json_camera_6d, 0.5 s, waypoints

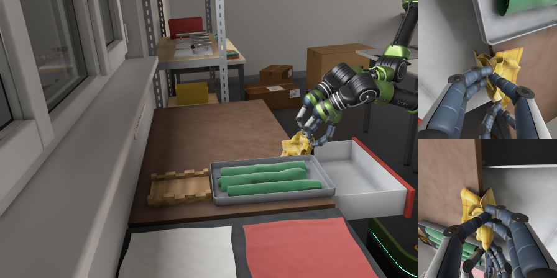R 350 -28 1328, -26 93 25, 95 21 23, 0, tips 0 -2 141, 12 4 147, -12 -3 144. L 357 11 1237, -25 86 45, -92 -35 15, 0, tips 0 10 144, 12 -1 145, -12 -2 147. Base. Camera 1370, -7 -92 -39
{"right": {"position": [0.350, -0.028, 1.328], "rotation": [-0.161, -0.298, 0.941, 0.951, 0.207, 0.228], "gripper": 0.000, "thumb": [0.000, -0.002, 0.141], "index": [0.012, 0.004, 0.147], "middle": [-0.012, -0.003, 0.144]}, "left": {"position": [0.357, 0.011, 1.237], "rotation": [-0.289, 0.376, -0.881, -0.925, -0.348, 0.155], "gripper": 0.000, "thumb": [0.000, 0.010, 0.144], "index": [0.012, -0.001, 0.145], "middle": [-0.012, -0.002, 0.147]}, "base": [0.000, 0.000, 0.000]}

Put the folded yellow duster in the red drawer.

{"right": {"position": [0.456, 0.051, 1.370], "rotation": [-0.158, -0.300, 0.941, 0.975, 0.103, 0.197], "gripper": 0.000, "thumb": [0.000, 0.018, 0.129], "index": [0.012, -0.017, 0.134], "middle": [-0.012, -0.021, 0.133]}, "left": {"position": [0.463, 0.090, 1.278], "rotation": [-0.285, 0.407, -0.868, -0.948, -0.255, 0.192], "gripper": 0.000, "thumb": [0.000, -0.018, 0.127], "index": [0.012, 0.017, 0.134], "middle": [-0.012, 0.022, 0.132]}, "base": [0.000, 0.000, 0.000]}
